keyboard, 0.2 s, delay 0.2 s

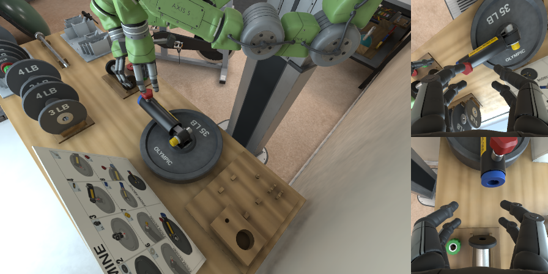R -229 559 615, 32 85 -42, -70 -9 -71, 76, tips 18 -46 147, 18 46 147, -18 46 147, -18 -46 147. L -141 428 466, 3 100 0, 20 0 -98, 51, tips 18 33 146, 18 -34 146, -18 -33 146, -18 33 147. Base. Camera 653, 6 84 53, 100 -7 0

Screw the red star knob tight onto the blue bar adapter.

esc
